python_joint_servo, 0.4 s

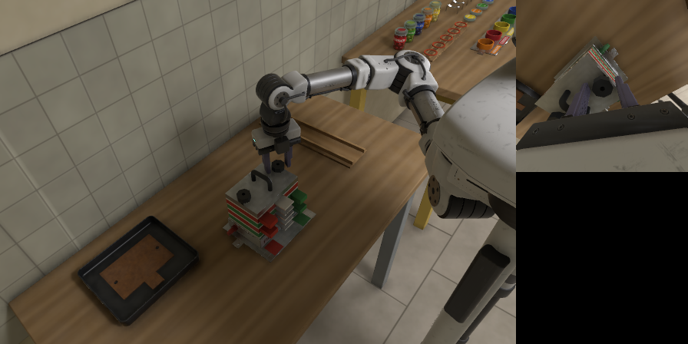R joints 39 96 -78 118 -79 97 -84, 633 144 159, 0 0 -100, -27 -96 0, 46. Torso joints 665. Base. Camera 53 582 856, 60 -39 -70, -60 -80 -7
arm.servo_j([0.689, 1.675, -1.367, 2.063, -1.382, 1.700, -1.474])
arm.gripper.move(0.046)
torso.move(0.665)
base.move(0.000, 0.000, 0.000)

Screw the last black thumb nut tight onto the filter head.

arm.servo_j([0.681, 1.655, -1.356, 2.057, -1.388, 1.725, -1.794])
